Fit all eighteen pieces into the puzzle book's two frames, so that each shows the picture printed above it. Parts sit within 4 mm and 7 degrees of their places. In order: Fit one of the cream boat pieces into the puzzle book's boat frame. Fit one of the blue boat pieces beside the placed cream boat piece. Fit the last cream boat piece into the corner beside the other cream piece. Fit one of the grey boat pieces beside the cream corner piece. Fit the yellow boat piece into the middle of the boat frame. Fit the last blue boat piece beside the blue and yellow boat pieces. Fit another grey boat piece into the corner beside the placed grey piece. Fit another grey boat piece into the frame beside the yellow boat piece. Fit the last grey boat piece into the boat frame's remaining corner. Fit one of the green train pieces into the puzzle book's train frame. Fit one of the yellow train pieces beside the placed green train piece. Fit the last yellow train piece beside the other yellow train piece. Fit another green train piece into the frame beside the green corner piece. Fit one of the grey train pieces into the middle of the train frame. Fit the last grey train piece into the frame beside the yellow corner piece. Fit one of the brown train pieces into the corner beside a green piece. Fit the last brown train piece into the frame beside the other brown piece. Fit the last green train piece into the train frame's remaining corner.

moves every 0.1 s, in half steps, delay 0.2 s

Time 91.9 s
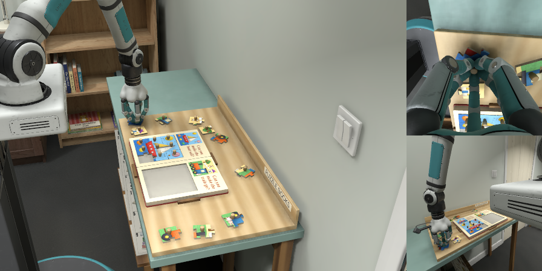C532 R439718634500600500582500443009t500487648i512496648m507510648r492510648l488496648e415564594

R500496498t500514491i480507485m488482485r512484486l520506486
R498478498t500519488i474509480m484478480r515479481l526509481
R498458498i475509482m485479482l525509482
R499448496r514480483
R500450490500504500500
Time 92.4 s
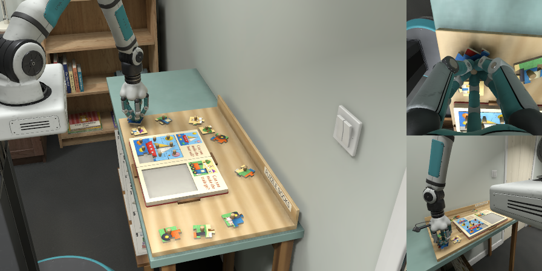C532 R439713634500600500582500443005t500489646i510497646m506509647r494509646l489496646e414561592

R506468473500512500500
R511488454500522500500
R517496428500536500500
R521498405500546500500
R525498393500552500500
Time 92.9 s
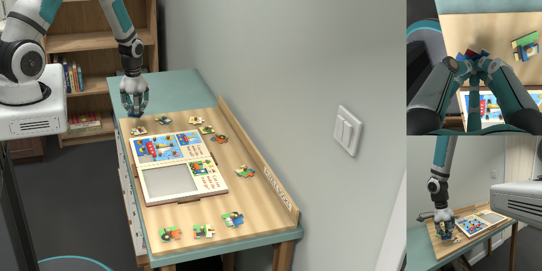C532 R441706624500600500571500430005t500489646i510497646m506509647r494509646l489496646e414554584

R526498388500554500500
R526498388500554500500
R526498388498554500500
R526498388498556500500m486478482
R524500389498554498500
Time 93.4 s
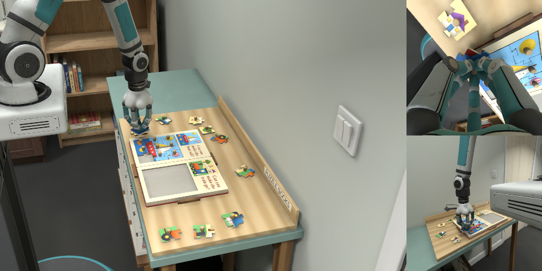C532 R449706594499600501527501404005t500489646i510497646m506509647r494509646l489496646e422548569

R522500399498548498500
R521502416500542498500
R514508439500530500500
R508514462498516500500
R503518481498508498500
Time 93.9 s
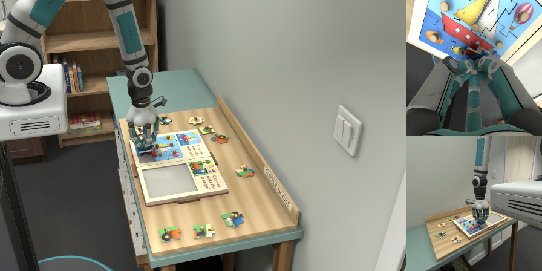C532 R454708569500600501485501401005t500489646i510497647m506509647r494509646l489496646e429547556

R499520494
R498516498
R500508498
R500504498
hold
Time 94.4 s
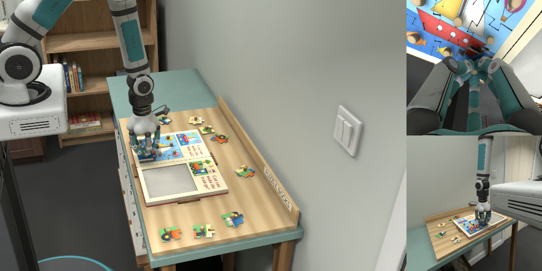C532 R455712567500600500481500402005t500489646i510497647m506509647r494509646l489496646e433551557

hold
Ri476509482m487478482r513479483l524509482
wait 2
R500500498500498500500
R502504498500496500500
R500506498
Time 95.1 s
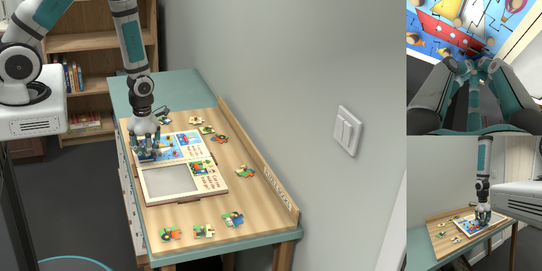C532 R455713567500600500482500402005t500489646i510497647m506508647r494509646l489497646e433551557

R498508498
R498508498
R500508498
hold
hold
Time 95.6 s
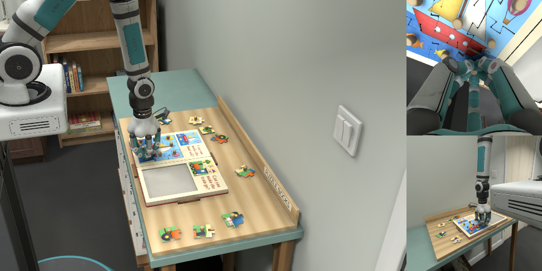C532 R455715567501600500483500401005t500489646i510497646m506509646r493509646l489497646e435553558

hold
hold
R500506498500496502500
Rt500517489i477509483m488477482r514478481
R499506496500502500500
R498508498500508500500
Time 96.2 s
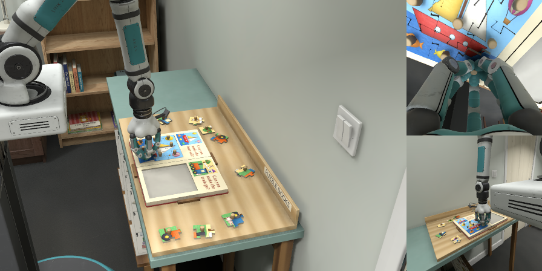C532 R455715567500600500485500401005t500489646i510497646m506509646r493509646l489497646e435553558

R498508498
R500508498500498502500
hold
hold
hold
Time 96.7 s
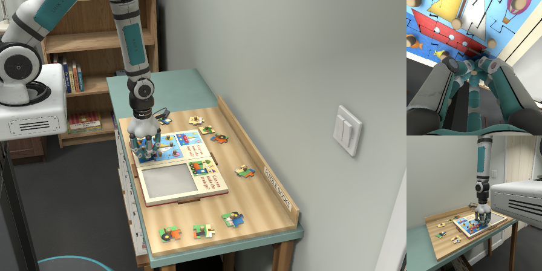C532 R455715567500600500483500401005t500489646i510497646m506509646r493509646l489497646e435553558

R498502498
R498494498
R499488496
R497486496
R498490498
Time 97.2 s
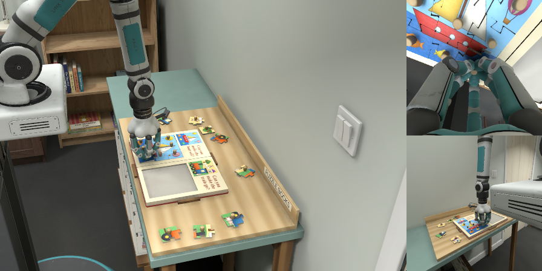C532 R455714567500600500483500401005t500489646i510497646m506508646r493509646l489497646e434552557

hold
R500496498
hold
hold
hold
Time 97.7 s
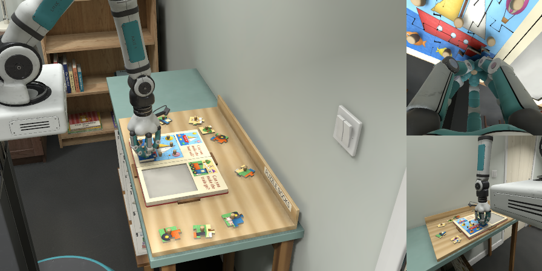C532 R455712567500600500483500401005t500489646i510497646m506508646r493509646l489497646e433551557

R500502498
R500504498
R498506498
R497510496
R499510496t500516490l525508481
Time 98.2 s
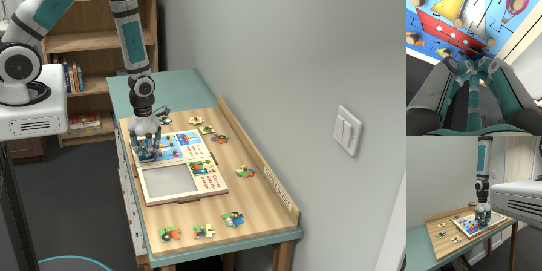C532 R455713567500600500483500401005t500489646i510497646m506508646r493509646l489497646e434551557

R500508498
R498504498
hold
hold
Rt500509495i488505492m493488492r507488492l513505492
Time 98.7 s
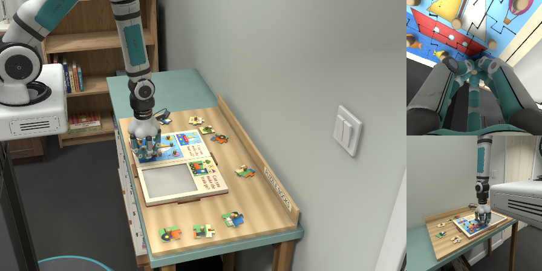C532 R455715567500600500483500401005t500489646i510497646m506508646r494509646l490496646e435553558

Rt500501500i499500500m499500500r500499500l501500500
Rt500499500i501500500m500501500r500501500l499500500
R500500498
Rt500499499i500500499m500500499r500500499l500500499
Ri500500499m501500499r499500499l499500499
Rt500498499i502499499m502502499r498502499l498499499
hold
Rm501501500
Rt500500501i502500501m501501501l499500501
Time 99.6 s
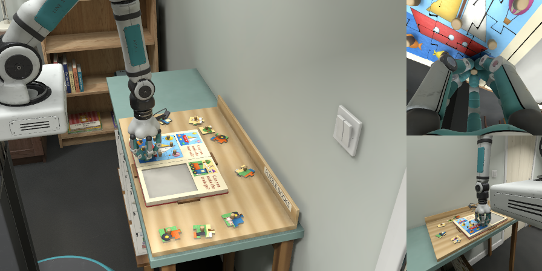C532 R455715567500600500483500401012t500485646i513496646m508511646r492511646l486495646e435553558

R498490498t500497501i504499501m502503501r498503501l497499501
R498474498m502503500
R500462498
R502458500
R510466511500494500500l499500500
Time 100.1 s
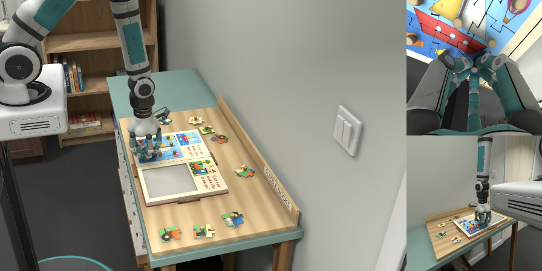C532 R455712567500600500483500401019t500482647i517495647m510514647r489515647l483494647e431549556

R524482524500486500500
R546496545500476500500
R565500564500466500500
R578498579500458500500
R583498584502456500500
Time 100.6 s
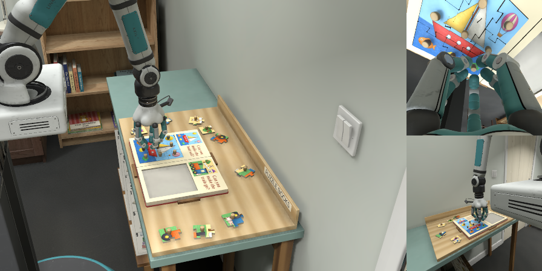C532 R463706575500600500497500400021t500482647i518494647m511515647r489515647l482494647e430550559

R583498586502454500500
R583498586502454500500
R585498585502454500500
R585498585502454498500
R578498581500458498500
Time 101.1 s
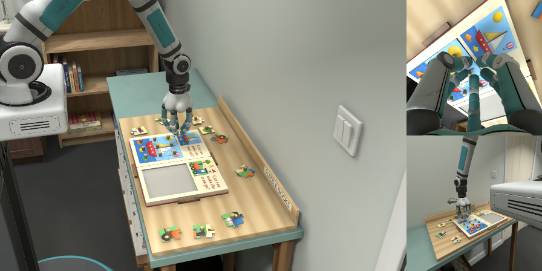C532 R487706599499600500540500408021t500482647i518494647m511515647r489515647l482494647e438562569

R570498572500462500500
R556498556502470500500
R536498535502480498500
R517496517502490498500
R505496505
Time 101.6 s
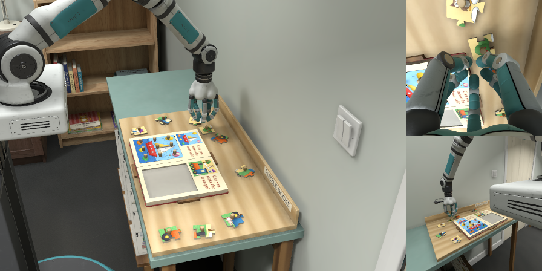C532 R506706619499600499569500428021t500482647i518494647m511515647r489515647l482494647e444575577

R500498498
hold
hold
R500512498
R499526496
R497536496
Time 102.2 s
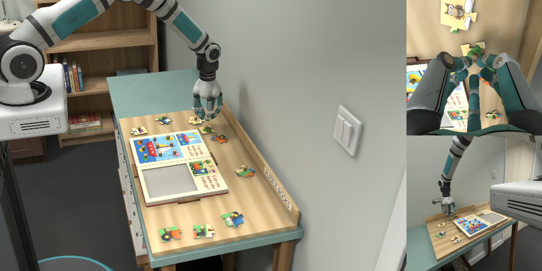C532 R507706620500600500571500429021t500482647i518494647m511515647r489515647l482494647e444577577

R498540498
R498534498
R500522498t500502500i497501500m499499500r501498500l502501500
R500510498t500505500i494502500m497496500r503496500l505502500
R499504496t500505500r503496500
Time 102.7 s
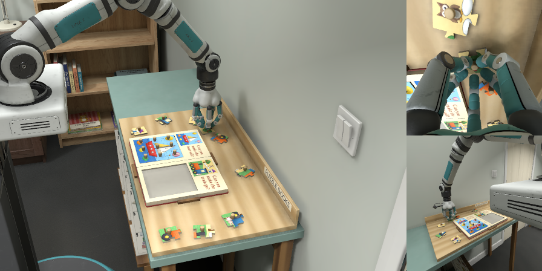C532 R507716620500600500571500429021t500482647i518494647m511515647r489515647l482494647e446583579

Rt500505500i494502500m497496500r503495500l505502500
R498500498t500505500i494502500m497496500r504495500l505502500
Rt500505500i494502500m497496500r504495500l506502500
Rt500502499i496501498m499498499r502497498l503501498
Rt500508495i487504491m493490492r508489491l512503492
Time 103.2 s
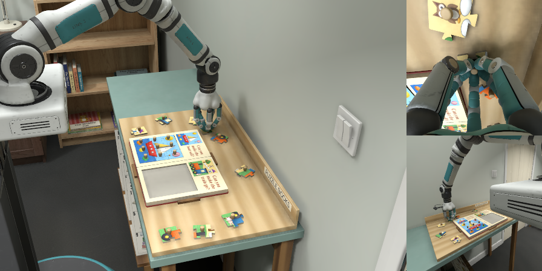C532 R507718620500600500571500429009t500488647i512497648m508511648r492511648l488496648e447584579

R497496496t500514490i478507483m487482485r513482484l521506485
R499478496t500518487i473508479m485479481r516478480l525508481
R500458498t500517488i474508480m485480482r516479481
R500446498500498500500t500517489m486480483
R497448494500494500500
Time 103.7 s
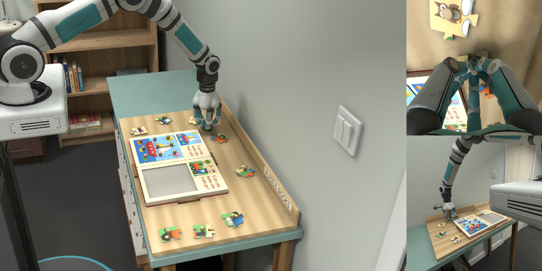C532 R507715620500600500571500429006t500490646i510497647m507509646r493509647l490497646e446581578

R493466483500482500500
R491486471500466500500
R485498456500446500500
R481498444500430500500
R480498438500420502500
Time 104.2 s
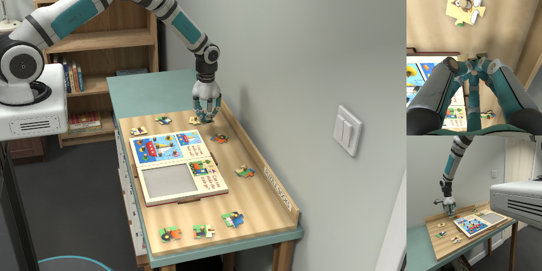C532 R506706616500600500584500445006t500490646i510497647m507509646r493509647l490497646e443573574

R479498434500416502500
R477498435500416500500
R477498435500416498500
R477498435500414500500
R477496433498414500500
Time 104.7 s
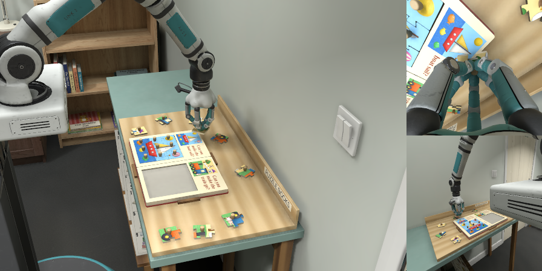C532 R500707599500600501598500519006t500490646i510497647m507509646r493509647l490497646e442565566

R479498433498416500500
R479498434500416500500
R477498435500414500500
R477498435500414500500
R477498435498414500500
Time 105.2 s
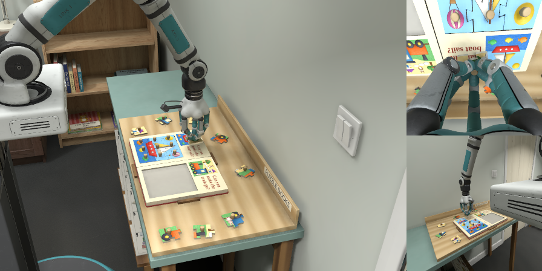C532 R494706581500600501553499585006t500490646i510497647m507509646r493509647l490497646e441559557

R479498434498416500500
R479498434500416500500
R477498435500416500500
R478500441500424500500
R484502450500434500500
